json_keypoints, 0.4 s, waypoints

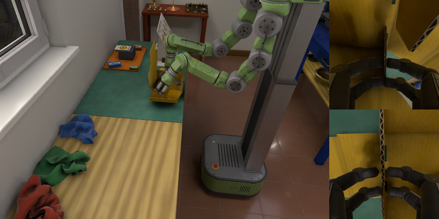R 529 -122 33, 5 0 -100, 0 100 0, 10, tips 18 -15 131, 18 11 130, -18 12 131, -18 -12 131. L 586 104 64, 60 6 -80, -10 100 0, 0, tips 18 8 130, 18 -6 130, -18 -6 129, -18 5 129. Base. Camera 420 1299 877, 7 -78 -62, -99 -11 2
{"right": {"points": [522.9, -121.6, 153.2, 529.3, -136.9, 33.4, 529.3, -106.7, 33.3], "thumb": [18.3, -15.2, 130.9], "index": [18.4, 11.0, 130.5], "middle": [-18.4, 11.7, 130.5], "ring": [-18.4, -12.0, 130.6]}, "left": {"points": [514.3, 96.6, 160.4, 584.8, 113.5, 64.3, 586.8, 93.6, 64.3], "thumb": [17.8, 8.2, 130.5], "index": [18.4, -5.9, 130.1], "middle": [-18.4, -5.5, 129.4], "ring": [-18.4, 5.3, 128.9]}, "base": [0.0, 0.0, 0.000]}

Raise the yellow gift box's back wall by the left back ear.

{"right": {"points": [525.0, -121.3, 147.5, 531.4, -131.6, 27.7, 531.4, -111.6, 27.7], "thumb": [18.3, -7.8, 131.0], "index": [18.4, 4.6, 130.5], "middle": [-18.4, 3.9, 130.6], "ring": [-18.4, -4.3, 130.7]}, "left": {"points": [514.5, 96.7, 154.9, 583.8, 113.6, 57.9, 585.8, 93.7, 57.8], "thumb": [17.9, 0.4, 125.4], "index": [18.4, 4.3, 123.9], "middle": [-18.4, 7.2, 122.0], "ring": [-18.4, -7.3, 122.1]}}
